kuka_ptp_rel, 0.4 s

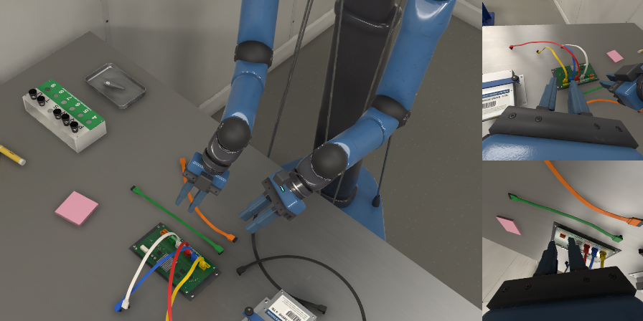R joints -24 20 86 -26 -86 2, 615 -88 94, 46 -27 -84, -21 89 -41, 24. L joints -3 10 105 27 -67 149, 631 93 179, 68 -46 -58, -56 -83 0, 25. Torso joints 747. Camera 1510 569 1589, -55 -32 -77, -54 84 4

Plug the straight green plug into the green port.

R: PTP_REL {A1 0.89, A2 4.20, A3 -7.99, A4 -11.09, A5 -8.90, A6 -40.24}
R: GRIP(24.9)
